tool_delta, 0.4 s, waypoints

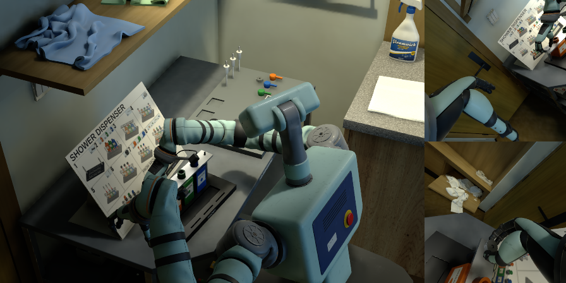R -186 1206 1297, 0 100 0, -74 0 -67, 19, tips 13 23 104, 20 55 105, 5 56 104. L -198 1015 968, 0 100 0, 84 0 -55, 81, tips 13 10 103, 18 -89 104, 3 -90 105. Base. Camera 1329, -1 61 79, 100 2 0

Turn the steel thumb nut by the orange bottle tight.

R501501500501501595484t502515496i499494499m500493498 L500500500500500500500 B500500500
